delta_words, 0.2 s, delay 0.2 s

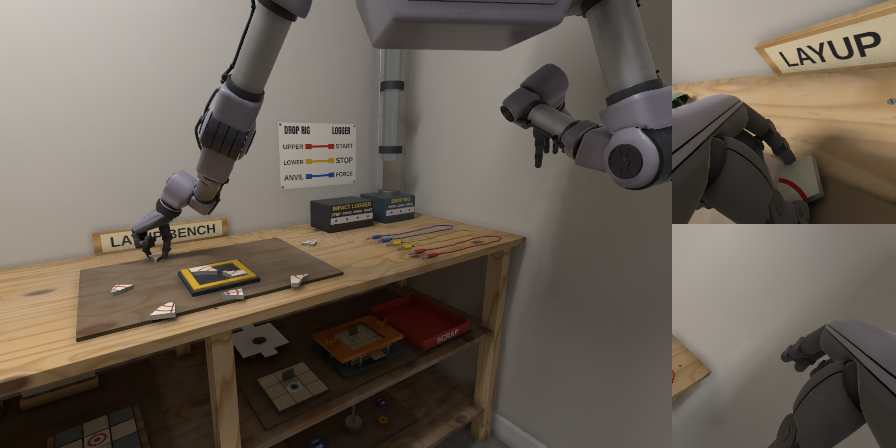R 552 45 964, 18 96 21, 65 -28 70, 96, tips 15 -12 123, 26 105 124, 5 106 125, -16 106 122, -40 102 103. L -512 313 969, -3 100 1, 100 3 -7, 20, tips 15 -21 125, 22 -69 126, 5 -43 74, -11 -40 65, -27 -38 59. Base. Camera 338, 0 23 97, 100 0 0

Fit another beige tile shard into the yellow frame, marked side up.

R right 0 L left 1 up 9 close 16t502486497i499511497m500500495r500500496l500500496 B500500500
